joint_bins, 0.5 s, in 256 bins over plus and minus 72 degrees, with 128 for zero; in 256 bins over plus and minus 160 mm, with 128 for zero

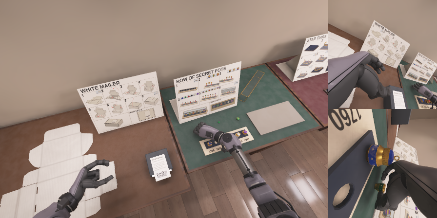R joints -4 22 81 79 -33 -133, 506 -352 17, 78 -21 -59, 27 96 1, 19, tips 16 23 109, 23 70 110, 5 43 74, -11 40 66, -27 38 59. L joints -26 23 135 51 -52 52, 369 170 237, 8 -90 -43, -95 -20 23, 48, tips 15 -16 124, 23 -78 126, 5 -78 125, -11 -40 66, -27 -37 59. Torso joints 581. Base. Head -17 60. Camera 223 -20 877, 47 -15 -87, -30 -96 0

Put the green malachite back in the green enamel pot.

120 130 143 118 129 143 50 128 128 128 128 128 128 128 128 128 128 128 128 128 128 128 128 128 128 128 128 128 127 128 128 128 128 128 128 128 128 128 128 128 128 128 128 128 128 128 128 128 128 128
